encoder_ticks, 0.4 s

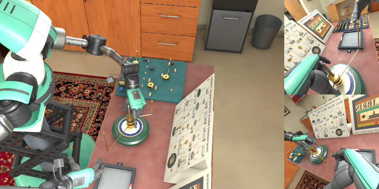R joints 107 134 -107 127 -45 59 -172, 296 -336 923, -9 88 -48, 96 -5 -27, 96, tips 15 -12 123, 21 106 124, 4 106 125, -13 107 122, -28 104 102. L joints 71 21 -64 94 77 -68 1, 471 -97 862, -23 -11 -97, -41 91 0, 67, tips 15 8 124, 15 -103 125, 7 -44 73, -10 -41 64, -21 -39 57. Torso joints 189. Base. Camera 493 -870 1869, 3 67 -74, 100 -7 -2
3267,3567,835,3499,1536,2717,87,96,15,-12,123,21,106,124,4,106,125,-13,107,122,-28,104,102,2857,2282,1324,3116,2920,1276,2058,67,15,8,124,15,-103,125,7,-44,73,-10,-41,64,-21,-39,57,189,0,0,2048

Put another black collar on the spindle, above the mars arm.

3267,3568,835,3499,1536,2717,87,96,15,-12,123,21,106,124,4,106,125,-13,107,122,-28,104,102,2863,2281,1328,3118,2924,1268,2063,63,15,2,124,15,-100,125,6,-43,74,-10,-40,66,-21,-39,60,189,0,0,2048
